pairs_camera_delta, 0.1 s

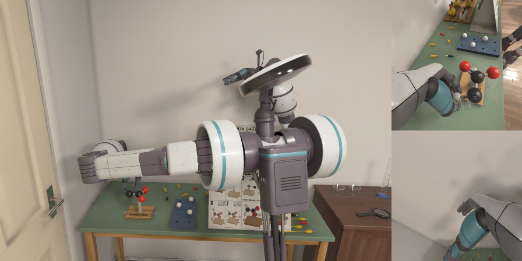R 168 -266 1461, -93 34 13, 7 -20 98, 119, tips 21 -14 152, 30 130 154, 6 130 155. L -375 344 1527, -19 96 -21, -75 -28 -60, 14, tips 16 -40 152, 35 -75 154, 8 -74 154. Base. Camera 926, 1 -95 -32

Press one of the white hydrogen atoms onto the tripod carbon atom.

R: position x=+1 y=+0 z=-2 rotation rx=+0.1 ry=+0.0 rz=+0.0 thumb thumb_x=+0 thumb_y=+0 thumb_z=+0 | L: position x=+1 y=-1 z=-3 rotation rx=-0.1 ry=+0.0 rz=-0.1 grip=-14 thumb thumb_x=+4 thumb_y=-30 thumb_z=-11 index index_x=-4 index_y=+16 index_z=-6 middle middle_x=+0 middle_y=+16 middle_z=-7 | base forward=+0 left=+0 turn_left=+0.0
